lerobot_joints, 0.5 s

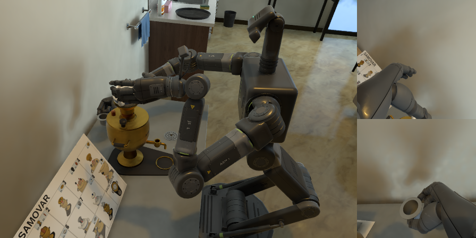R joints 84 22 -103 57 115 -8 42, 711 -26 141, 11 81 -58, 99 -14 0, 24, tips 15 19 124, 14 71 125, 7 45 63, -10 42 56, -22 41 51. L joints 60 30 0 133 31 -103 103, 491 243 515, 73 -64 -24, -66 -75 -1, 96, tips 15 12 123, 21 -106 124, 4 -106 125, -13 -107 122, -28 -104 102. Torso joints 247. Base. Camera 274 960 921, 6 -80 -60, -99 -12 6
{"right_j1.pos": 84.3, "right_j2.pos": 22.1, "right_j3.pos": -103.0, "right_j4.pos": 56.8, "right_j5.pos": 114.5, "right_j6.pos": -8.5, "right_j7.pos": 41.8, "right_grip.pos": 25, "right_thumb_x.pos": 14.8, "right_thumb_y.pos": 19.0, "right_thumb_z.pos": 124.3, "right_index_x.pos": 14.5, "right_index_y.pos": 70.7, "right_index_z.pos": 125.5, "right_middle_x.pos": 6.7, "right_middle_y.pos": 44.8, "right_middle_z.pos": 63.1, "right_ring_x.pos": -9.8, "right_ring_y.pos": 42.2, "right_ring_z.pos": 56.3, "right_little_x.pos": -21.7, "right_little_y.pos": 41.4, "right_little_z.pos": 50.9, "left_j1.pos": 60.3, "left_j2.pos": 30.4, "left_j3.pos": -0.4, "left_j4.pos": 133.0, "left_j5.pos": 31.4, "left_j6.pos": -102.8, "left_j7.pos": 102.6, "left_grip.pos": 100, "left_thumb_x.pos": 15.1, "left_thumb_y.pos": 12.0, "left_thumb_z.pos": 123.1, "left_index_x.pos": 21.1, "left_index_y.pos": -105.7, "left_index_z.pos": 124.2, "left_middle_x.pos": 4.0, "left_middle_y.pos": -106.2, "left_middle_z.pos": 125.3, "left_ring_x.pos": -12.6, "left_ring_y.pos": -106.9, "left_ring_z.pos": 121.5, "left_little_x.pos": -28.1, "left_little_y.pos": -104.4, "left_little_z.pos": 102.2, "t1.pos": 246.8, "forward.pos": 0.0, "left.pos": 0.0, "turn_left.pos": 0.0}

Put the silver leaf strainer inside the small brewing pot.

{"right_j1.pos": 102.0, "right_j2.pos": 25.9, "right_j3.pos": -111.0, "right_j4.pos": 70.3, "right_j5.pos": 116.6, "right_j6.pos": -13.4, "right_j7.pos": 51.3, "right_grip.pos": 9, "right_thumb_x.pos": 15.1, "right_thumb_y.pos": 28.2, "right_thumb_z.pos": 123.3, "right_index_x.pos": 15.9, "right_index_y.pos": 61.8, "right_index_z.pos": 123.9, "right_middle_x.pos": 6.8, "right_middle_y.pos": 44.8, "right_middle_z.pos": 63.1, "right_ring_x.pos": -10.0, "right_ring_y.pos": 42.5, "right_ring_z.pos": 56.2, "right_little_x.pos": -21.3, "right_little_y.pos": 41.4, "right_little_z.pos": 50.8, "left_j1.pos": 60.5, "left_j2.pos": 30.4, "left_j3.pos": -0.4, "left_j4.pos": 133.0, "left_j5.pos": 31.5, "left_j6.pos": -103.0, "left_j7.pos": 102.6, "left_grip.pos": 100, "left_thumb_x.pos": 15.0, "left_thumb_y.pos": 12.0, "left_thumb_z.pos": 123.1, "left_index_x.pos": 21.1, "left_index_y.pos": -105.6, "left_index_z.pos": 124.2, "left_middle_x.pos": 4.0, "left_middle_y.pos": -106.2, "left_middle_z.pos": 125.3, "left_ring_x.pos": -12.6, "left_ring_y.pos": -106.9, "left_ring_z.pos": 121.5, "left_little_x.pos": -28.1, "left_little_y.pos": -104.4, "left_little_z.pos": 102.2, "t1.pos": 246.0, "forward.pos": 0.0, "left.pos": 0.0, "turn_left.pos": 0.0}
